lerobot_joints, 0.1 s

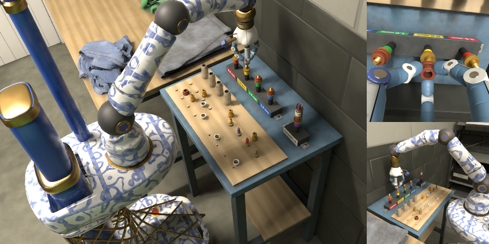R joints -5 41 14 75 -10 65 -45, 596 132 124, 0 0 -100, 42 91 0, 18, tips 0 -17 146, 14 9 146, -15 8 146. Torso joints 498. Base. Camera 1 -877 1101, 19 65 -74, 89 -43 -14
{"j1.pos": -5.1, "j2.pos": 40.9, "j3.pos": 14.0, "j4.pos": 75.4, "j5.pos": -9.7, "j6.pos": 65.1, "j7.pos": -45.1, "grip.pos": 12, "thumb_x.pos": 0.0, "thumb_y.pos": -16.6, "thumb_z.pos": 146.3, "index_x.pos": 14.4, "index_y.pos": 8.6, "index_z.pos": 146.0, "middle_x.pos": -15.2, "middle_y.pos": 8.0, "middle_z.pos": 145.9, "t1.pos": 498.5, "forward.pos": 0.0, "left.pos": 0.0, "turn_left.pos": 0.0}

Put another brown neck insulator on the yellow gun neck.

{"j1.pos": -5.2, "j2.pos": 41.2, "j3.pos": 13.9, "j4.pos": 75.8, "j5.pos": -9.8, "j6.pos": 64.4, "j7.pos": -45.1, "grip.pos": 2, "thumb_x.pos": 0.0, "thumb_y.pos": -13.7, "thumb_z.pos": 144.9, "index_x.pos": 11.3, "index_y.pos": 6.6, "index_z.pos": 144.5, "middle_x.pos": -12.8, "middle_y.pos": 6.1, "middle_z.pos": 144.7, "t1.pos": 498.5, "forward.pos": 0.0, "left.pos": 0.0, "turn_left.pos": 0.0}
